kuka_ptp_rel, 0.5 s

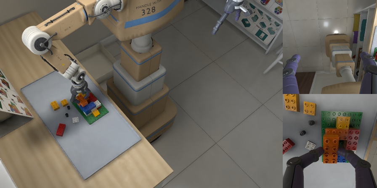R joints 14 91 -85 121 -21 -29 9, 83 -466 104, 0 -1 -100, -2 100 -1, 24, tips 0 -19 145, 0 22 146. L joints 139 7 -114 82 -84 50 -113, 383 143 538, 0 0 -100, 0 -100 0, 126, tips 0 75 146, 0 -74 147. Torso joints 627. Base. Camera 878 -799 1458, -39 38 -84, 62 78 6

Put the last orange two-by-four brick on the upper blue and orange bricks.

R: PTP_REL {A1 -1.12, A2 -0.75, A3 -1.10, A4 -0.71, A5 2.44, A6 -0.53, A7 -1.80}
R: GRIP(9.6)
L: PTP_REL {A1 0.01, A2 0.05, A3 0.05, A4 0.08, A5 0.00, A6 -0.03, A7 0.06}
